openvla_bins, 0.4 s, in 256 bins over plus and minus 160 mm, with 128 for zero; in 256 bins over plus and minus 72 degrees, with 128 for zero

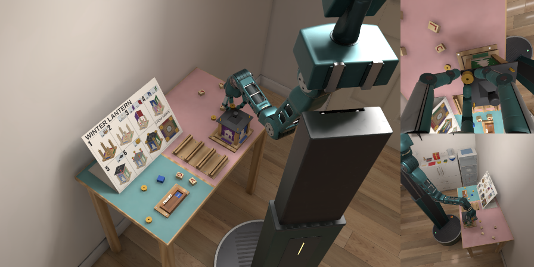R 146 -129 1815, -2 61 79, 20 78 -60, 33, tips 0 -25 153, 22 12 153, -22 13 153. Base. Camera 1469, 1 -63 -78

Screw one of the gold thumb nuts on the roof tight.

128 129 128 128 130 130 41 128 131 128 125 127 128 130 127 128 128 128 128
